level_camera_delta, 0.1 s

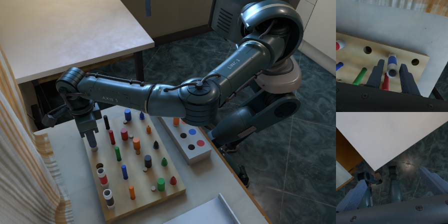R -74 505 1033, 0 100 0, -7 0 100, 110. L -221 641 487, 0 100 0, -43 0 90, 32. Base. Camera 727, 1 74 68, 100 -1 0

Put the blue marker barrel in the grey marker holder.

L500500500500500500483 B500500500
